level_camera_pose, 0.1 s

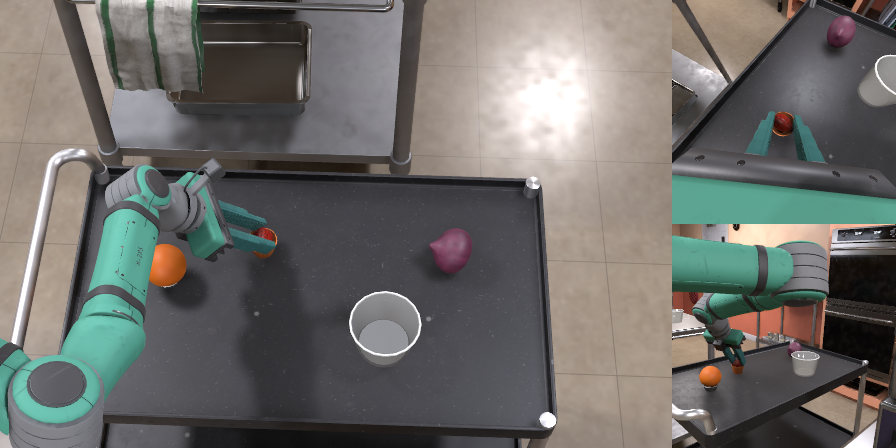R -121 1550 908, 58 78 23, 35 1 -94, 34. Camera 2449, 0 86 51, 100 0 0
R470888477558578523535501406034

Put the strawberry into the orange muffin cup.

R470887477558578523535501406033
